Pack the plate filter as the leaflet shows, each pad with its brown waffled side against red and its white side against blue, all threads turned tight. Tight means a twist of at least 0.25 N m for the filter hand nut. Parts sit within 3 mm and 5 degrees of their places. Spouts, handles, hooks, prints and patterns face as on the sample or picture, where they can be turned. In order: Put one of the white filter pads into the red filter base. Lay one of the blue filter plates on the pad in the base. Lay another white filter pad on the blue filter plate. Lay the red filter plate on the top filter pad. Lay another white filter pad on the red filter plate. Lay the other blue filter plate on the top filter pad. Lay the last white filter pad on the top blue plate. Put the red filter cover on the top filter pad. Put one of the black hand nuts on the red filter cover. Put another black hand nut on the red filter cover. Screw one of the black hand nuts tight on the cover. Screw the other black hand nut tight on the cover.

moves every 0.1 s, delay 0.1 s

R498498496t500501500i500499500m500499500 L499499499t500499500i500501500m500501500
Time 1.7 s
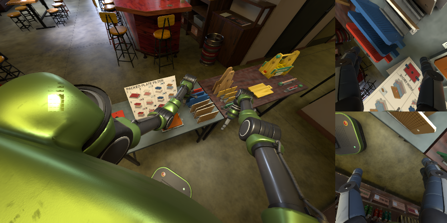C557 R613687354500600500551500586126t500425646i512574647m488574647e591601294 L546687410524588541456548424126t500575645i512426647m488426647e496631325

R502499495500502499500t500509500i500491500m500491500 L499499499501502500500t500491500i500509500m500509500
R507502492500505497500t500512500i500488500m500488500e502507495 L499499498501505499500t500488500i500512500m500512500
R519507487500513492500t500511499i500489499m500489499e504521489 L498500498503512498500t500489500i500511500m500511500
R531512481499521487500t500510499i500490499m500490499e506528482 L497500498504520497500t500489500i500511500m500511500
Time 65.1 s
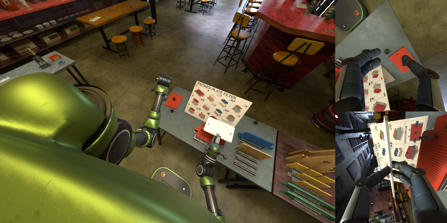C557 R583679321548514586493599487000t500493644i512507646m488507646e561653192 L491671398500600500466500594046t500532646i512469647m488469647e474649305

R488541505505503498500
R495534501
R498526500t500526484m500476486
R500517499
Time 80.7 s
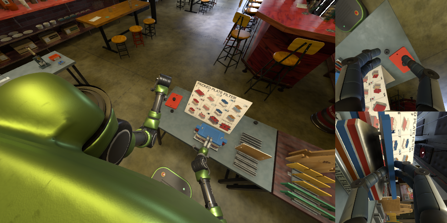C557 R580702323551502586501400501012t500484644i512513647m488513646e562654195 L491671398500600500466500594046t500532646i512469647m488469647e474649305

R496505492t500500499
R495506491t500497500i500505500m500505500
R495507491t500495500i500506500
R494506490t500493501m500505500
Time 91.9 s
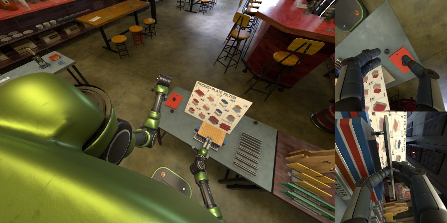C557 R580700323550488586494401490000t500493644i512507646m488507646e563654195 L491671398500600500466500594046t500532646i512469647m488469647e474649305

R500499499494501503500
R501499500491501506500
R500499500489500507500t500520490i500481490m500481490
R500500500490500506500t500507497i500493497m500493497
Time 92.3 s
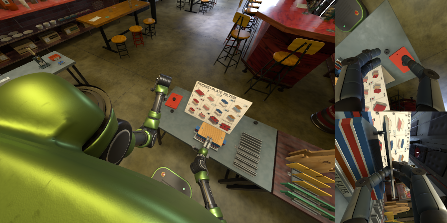C557 R580700323551497586498400497000t500493644i512507646m488507646e563654194 L491671398500600500466500594046t500532646i512469647m488469647e474649305

R500500500492500505500t500499500i500501500m500501500
Rt500498500i500502500m500502500
Rt500497500i500503500m500503500
Ri500503500m500503500
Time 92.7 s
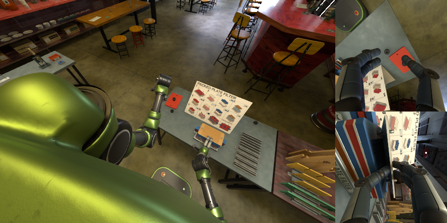C557 R580700323551507586503400506002t500490645i512509647m488509647e562654194 L491671398500600500466500594046t500532646i512469647m488469647e475649305

Rt500498500
hold
hold
R499500498 L498498499502498499500t500501500i500499500m500499500
R498501497t500500499 L494497500504495498500
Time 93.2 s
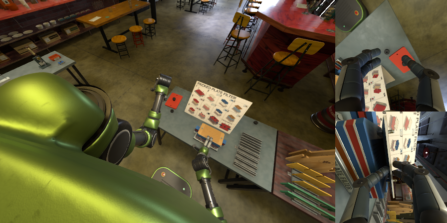C557 R580700323551507586503400506007t500488645i512512647m488512647e562654194 L491671398500600500466500594046t500532646i512469647m488469647e474649305

R497502495 L486498502507489497500
R496504493t500498500i500502500m500503500 L477503504509483496500i500499500m500499500
R496505492t500497501i500503500 L468519507509477496500
R495506490t500496501 L464536509506475497500
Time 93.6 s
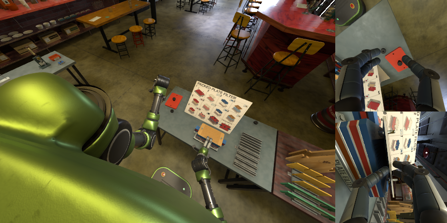C557 R579701322551507586503400506008t500487644i512512647m488512647e562653193 L487671399503600507456495590047t500533646i512469647m488469647e473650303

R493504488 L468549509500478499500
R492500486t500492501i500505500m500504500 L477553507495484501500
R494484486499498499500t500484501i500513500m500513500 L486548504492490502500
R498466487498497496500t500485501i500515500m500516500 L493539502492494503500
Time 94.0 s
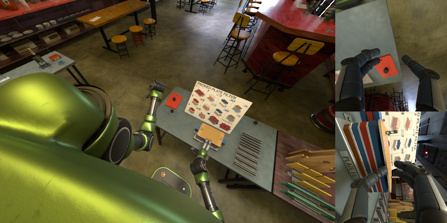C557 R577702318551507586503400506016t500483645i512516647m488515647e564653191 L477686402503599510434495575048t500533646i512468647m488468647e471651301

R503453488495493489500t500490500m500512500 L496527500493497502500
R509450489492489483500 L498517499
R514454489488487479500 L499508499498500501500
R516459489486487478500 L500503499
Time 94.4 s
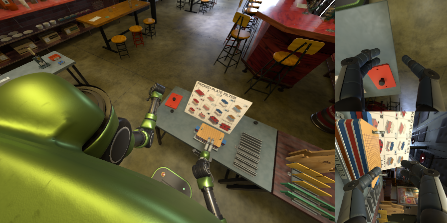C557 R577689314545507589492401512045t500468646i512530647m488530647e565650183 L474698402500600501430500571048t500533646i512468647m488468647e471649305

R517464489485487478500
R518468489484488479500 L500499499500500500500
R519472488483488479500
R519475488482488480500
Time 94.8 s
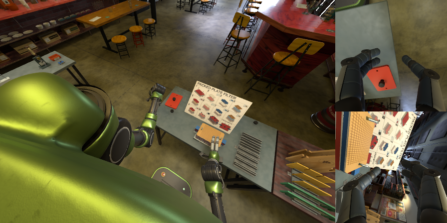C557 R583676311533513594464410525046t500468645i512530647m488531647e560648177 L474699403500600500430500572048t500533646i512468647m488468647e471649305

R520477488481488480500
R520479488480488481500
R520481487480488482500
R520483487479488483500
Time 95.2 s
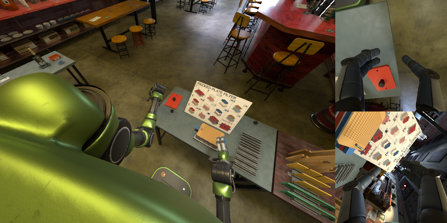C557 R590668308523527593440428536046t500468645i512530647m488531647e554648177 L474698403500600500430500571048t500533646i512468647m488468647e471649305

R520485488479487484500
R521486488478487484500
R521488488478486485500
R521490488478485485500
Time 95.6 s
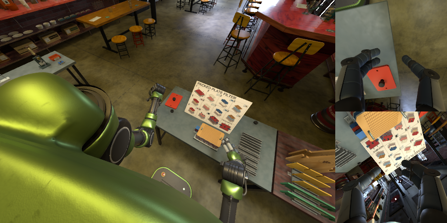C557 R597663304517545588422452540046t500468645i512530647m488531647e549649182 L474698403500600500430500571048t500533646i512468647m488468647e471649305

R521492488477484486500
R521494488476484487500
R521495488475483488500
R521497488474481488500
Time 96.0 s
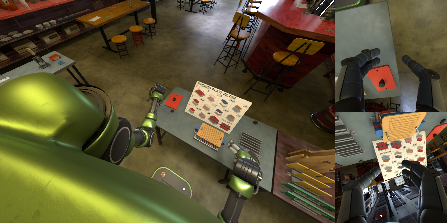C557 R604661300511565575408477533046t500468645i512530647m488531647e548652191 L474698403500600500430500571048t500533646i512468647m488468647e471649305

R521500489473480489500
R520503489472479490500
R520506489471477491500
R520509489470476493500
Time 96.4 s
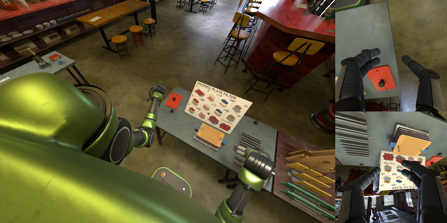C557 R612661296506584553401498514046t500468645i512530647m488531647e553655203 L474698403500600500430500571048t500533646i512468647m488468647e471649305

R518512491470475495500
R517515492471476497500
R513515494475479499500
R510515495479484500500
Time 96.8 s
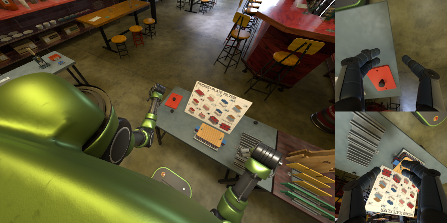C557 R618665292502598522401506484046t500468645i512530647m488531647e559656215 L474698402500600500430500571048t500533646i512468647m488468647e471649305

R507514496486489500500
R505513496491493500500
R503508497
hold
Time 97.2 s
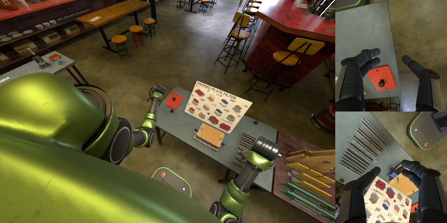C557 R621671291501600502405501468046t500468645i512530647m488531647e563656220 L474698402500600500430500571048t500533646i512468647m488468647e471649305

hold
R500500499500500500500
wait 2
B503499500
B510496500
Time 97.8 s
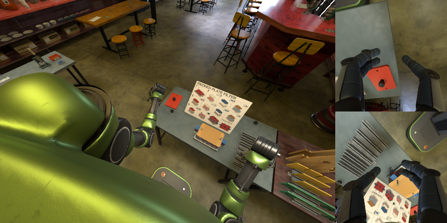C557 R622672290500600500406500467046t500468645i512530647m488531647e563656220 L474698402500600500430500571048t500533646i512468647m488468647e471649305

B521491500
B533486500
B542482500
B548479499
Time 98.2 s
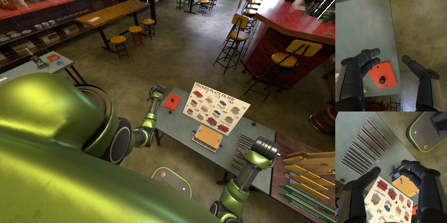C556 R623671291501600501406501467046t500468645i512530647m488531647e565656222 L476698403500600501430500571048t500533646i512468647m488468647e473649307

B551478499
B552478499
L498499498 B549479500
B544481500
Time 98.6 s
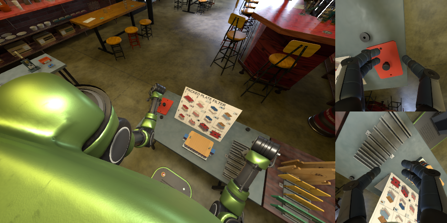C557 R621672291500600500406500467046t500468645i512530647m488531647e562656220 L474699402500600500430500571048t500533646i512468647m488468647e470649305

B537484500
B528488499
B517493500
hold
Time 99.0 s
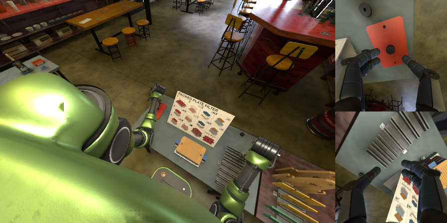C557 R621672290500600500406500467046t500468645i512530647m488531647e561656219 L473699402500600500430500571048t500533646i512468647m488468647e469649304

hold
hold
hold
hold
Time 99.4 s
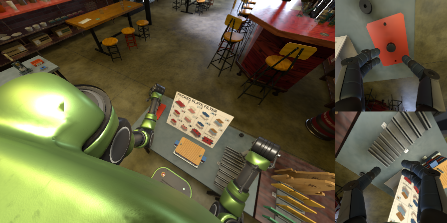C557 R621671290501600500406501467046t500468645i512530647m488531647e563656220 L474698402500600500430500571048t500533646i512468647m488468647e471650305

hold
hold
hold
hold
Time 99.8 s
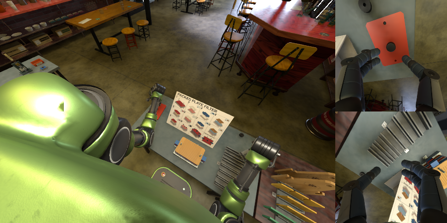C557 R622672291500600500406500467046t500468645i512530647m488531647e562656220 L474699402500600500430500571048t500533646i512468647m488468647e470649305

hold
hold
hold
hold
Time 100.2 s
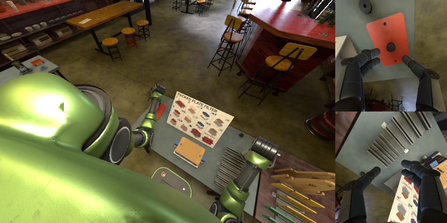C557 R622672291501600500406501467046t500468645i512530647m488531647e563656220 L474699403500600500430500571048t500533646i512468647m488468647e471649305

R500503499 L500502499
R499509498e500509500 L500509498e500509500
R499518498e500518500 L499518498e500518501
R499524498e501525501 L499524498e500525501
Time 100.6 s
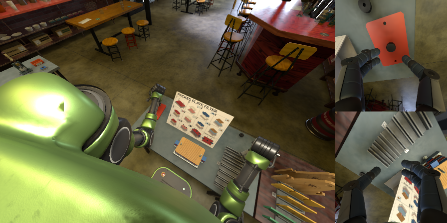C557 R621672290501600500406501467046t500468645i512530647m488531647e562657220 L474699402500600500430500571048t500533646i512468647m488468647e471651305

R500523499e502526502 L500523499e500526502
R500517500e502520502 L500517500e500520502
hold
R500502499
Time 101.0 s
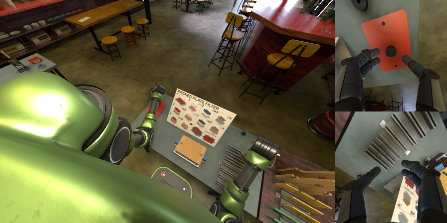C557 R621672290500600500406500467046t500468645i512530647m488531647e563656220 L474699402500600500430500571048t500533646i512468647m488468647e471650305

hold
hold
hold
hold
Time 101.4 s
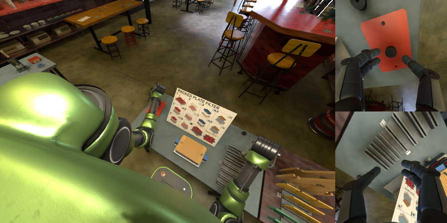C557 R622672290501600500406501467046t500468645i512530647m488531647e563656220 L474699402500600500430500571048t500533646i512468647m488468647e471649305

L500505500
R500500499 L501511500
L501520501
L501526501t500496500i500504500m500504500
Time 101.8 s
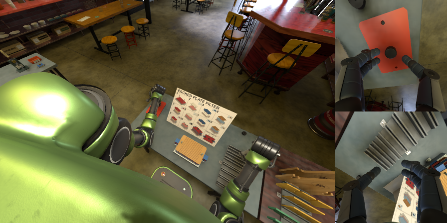C557 R622672290501600500406501467046t500468645i512530647m488531647e563656220 L474701403500600500430500571048t500533646i512468647m488468647e471649305

L501524501t500495500i500505500m500505500
L501519500t500495500i500505500m500505500
L500510500t500495500i500505500m500505500
Lt500495500i500505500m500505500
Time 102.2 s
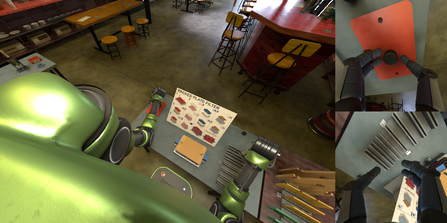C557 R622672290501600500406501467046t500468645i512530647m488531647e563656220 L475709403500600500430500571038t500528646i512473647m488473647e471649306

Lt500495500i500505500m500505500
Lt500495500i500505500m500505500
Lt500495500i500505500m500505500
Lt500495500i500505500m500501500
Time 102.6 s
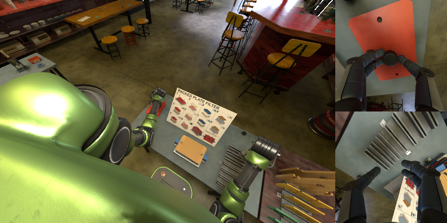C557 R622672290500600500406501467046t500468645i512530647m488531647e563656220 L475710404500600500430500571027t500522646i512478647m488478647e471649306

L500498499t500489496i500508497m500509497
L500495499t500477489i500517493m500518493
L500489499t500469483i500525489m500525489
L500479499
L495471492503499499500i500526489m500526489
L487463478507499498500
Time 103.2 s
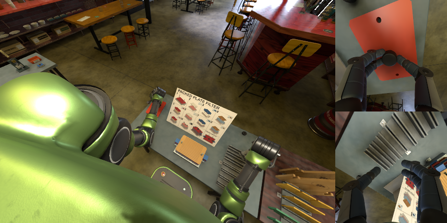C557 R622672290501600500406501467046t500468645i512530647m488531647e563656220 L475707403500600500430500571022t500518644i512479646m488479646e471649305

L480460463510500498500
L477456451511501498500
L481456443510503498500
L488455439509505498500
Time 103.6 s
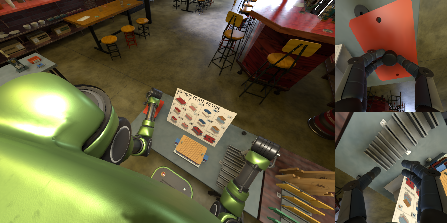C557 R621672290500600500406500467046t500468645i512530647m488531647e563656220 L469694393502599510430494571022t500518644i512479646m488479646e467654291

L500457438507510499500
L512460438504514500500
L524465439502519501500
L534471441500524501500
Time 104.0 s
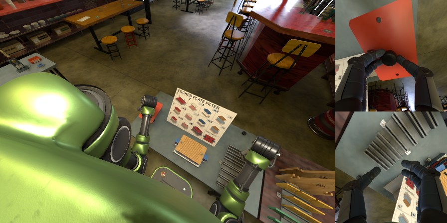C557 R622672291501600500406501467046t500468645i512530647m488531647e563656220 L469680373505598519437488577022t500518644i512479646m488479646e464656268

L542476443498528502500
L549481446497531503500
L554486449496534503500
L557490452496536503500
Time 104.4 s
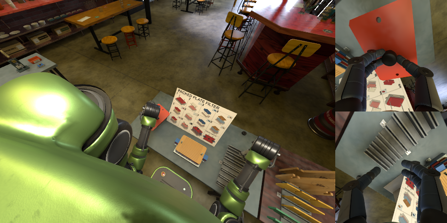C557 R622672291501600500406501467046t500468645i512530647m488531647e563656221 L482671353507598516464488592022t500518644i512479646m488479646e458654254

L559494453496537503500t500472486
L560496454497537503500
L561499454497537503500
L561501454497537504500
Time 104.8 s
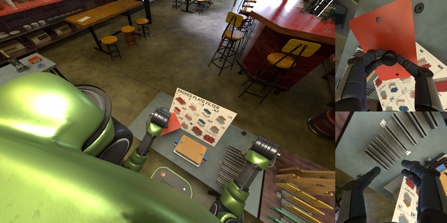C557 R622672291500600500406501467046t500468645i512530647m488531647e563656221 L505669336508599508511491599022t500518644i512479646m488479646e450653254

L562504454498536504500
L562505454498535504500
L559506454498532503500
L554507456498529503500
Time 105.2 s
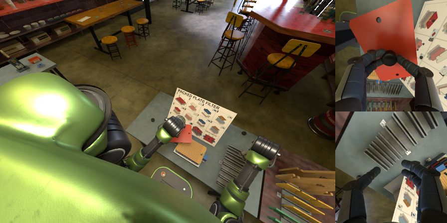C557 R622672291501600500406501467046t500468645i512530647m488531647e563656221 L523670322504600503547495588022t500518644i512479646m488479646e449654261

L546507460498524503500
L538506466499520502500
L529505473499515502500
L520503481499510501500
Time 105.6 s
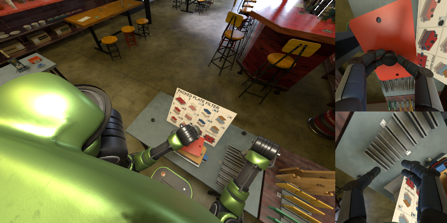C557 R622672291500600500406500467046t500468645i512530647m488531647e563656220 L540673309501600501571499570022t500518644i512479646m488479646e455655267

L512501488499506500500
hold
hold
L500498499500500500500
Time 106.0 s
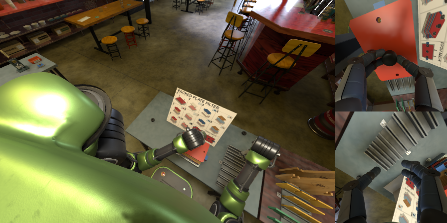C557 R622672291500600500406500467046t500468645i512530647m488531647e563656220 L545674304500600500578500563022t500518644i512479646m488479646e458656269

hold
hold
L500501500500500501500t500473487i500527488m500527489
L500504500499501502500
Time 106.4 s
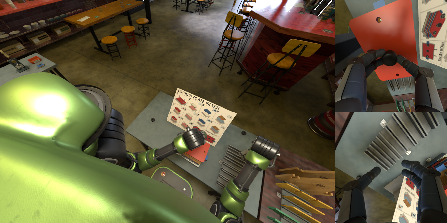C557 R622672291500600500406500467046t500468645i512530647m488531647e563656220 L546674304500600500578500563022t500518644i512479646m488479646e458656269

L501508500498502503500
L501510499498502503500
L500511499
L500510499
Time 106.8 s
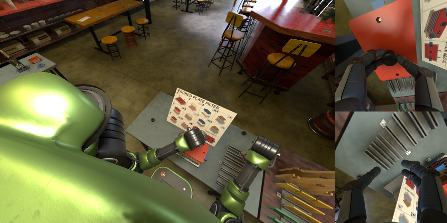C557 R622672291500600500406500467046t500468645i512530647m488531647e563656220 L546677304496600498579504561022t500518644i512480646m488479646e459656270

L499508499
L499509499
hold
Lt500471485i500525490m500525490
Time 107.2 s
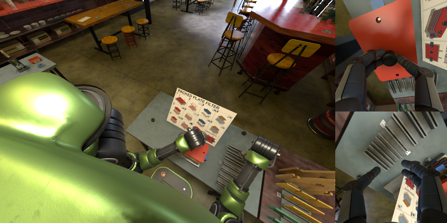C557 R622672291501600500406501467046t500468645i512530647m488531647e563656221 L547678305497600498579504561022t500518644i512480646m488479646e460656270

hold
hold
L498504499
L498501499500501501500
L498498499
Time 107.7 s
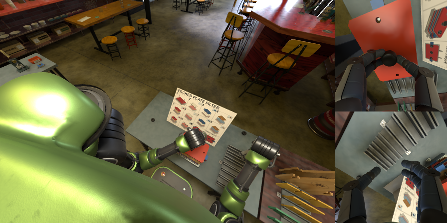C557 R622672291500600500406501467046t500468645i512530647m488531647e563656221 L547678305496600498579504561022t500518644i512479646m488479646e460656270

L497495500500501500500
L497494500
hold
L498496499
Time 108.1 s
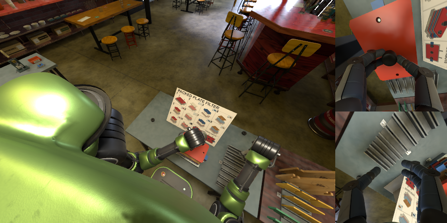C557 R622672291500600500406500467046t500468645i512530647m488531647e563656220 L546677305496600498580505560022t500518644i512479646m488479646e459656269

hold
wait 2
L499499499
hold
L498502499
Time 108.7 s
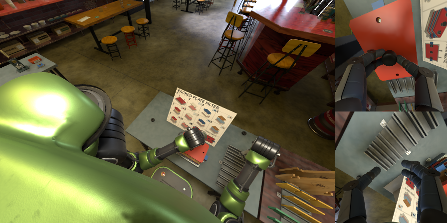C557 R622672291500600500406500467046t500468645i512530647m488531647e563656220 L546677305496600498580504560022t500518644i512479646m488479646e459656269

L499505499
L499507499
L499506499
L499504500
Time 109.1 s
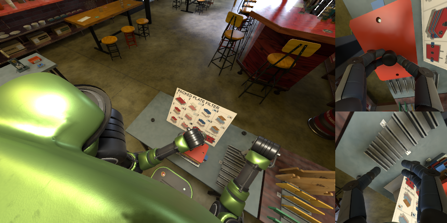C557 R622672291500600500406500467046t500468645i512530647m488531647e563656220 L545679305496600498580504560022t500518644i512479646m488479646e458656269

hold
hold
hold
L499502499
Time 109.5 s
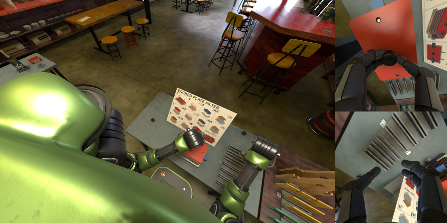C557 R622672291500600500406500467046t500468645i512530647m488531647e563656220 L545680305496600498580504560022t500518644i512479646m488479646e458656269

L499507499
L500513499
L500517499499500501500t500478490i500520493m500520493
L500515499t500492497i500507498m500507498
